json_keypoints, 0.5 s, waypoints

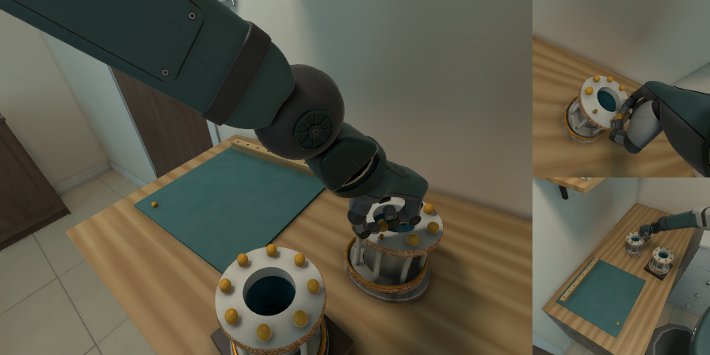R 661 -232 134, 3 -1 -100, 92 -38 3, 2, tips 18 33 106, 19 58 108, 6 43 69. Base. Camera 403 -362 425, 44 70 -57, 79 -61 -13
{"arm": {"points": [658.2, -230.9, 254.4, 651.0, -228.2, 134.1, 671.5, -236.6, 134.7], "thumb": [18.0, 33.4, 106.2], "index": [18.8, 57.9, 108.0], "middle": [6.2, 43.3, 68.9]}, "base": [0.0, 0.0, 0.000]}

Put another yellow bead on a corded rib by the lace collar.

{"arm": {"points": [659.8, -231.5, 239.9, 652.8, -228.6, 119.7, 671.6, -236.3, 120.2], "thumb": [18.1, 34.9, 105.3], "index": [19.2, 55.0, 106.4], "middle": [6.1, 43.3, 68.8]}, "base": [0.1, 0.0, 0.000]}
